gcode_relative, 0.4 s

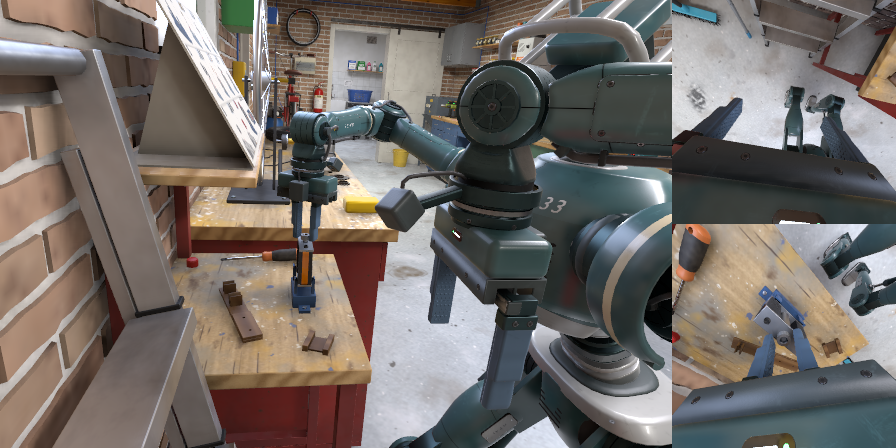R 426 -241 148, 0 1 -100, -84 54 0, 27. L 320 266 227, 0 0 -100, 0 -100 0, 110. Base. Camera 493 573 444, -15 -94 -32, -99 13 6

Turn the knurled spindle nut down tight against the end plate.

T1 G91 G1 X0.6 Y-0.4 Z0.3 A-0.4 B-0.2 C24.6 S22.8
